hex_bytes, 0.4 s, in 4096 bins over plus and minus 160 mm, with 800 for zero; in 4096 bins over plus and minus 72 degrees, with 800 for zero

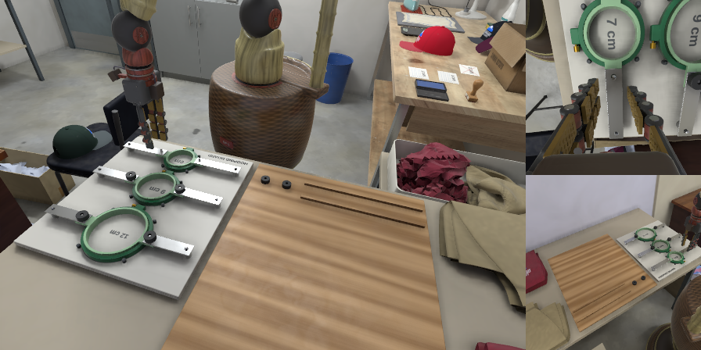R -283 477 720, -1 100 0, -29 -1 -96, 38. Base. Camera 559, 3 64 77, 100 -4 0

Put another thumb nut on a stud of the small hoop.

D577F278A800800800B59800800800
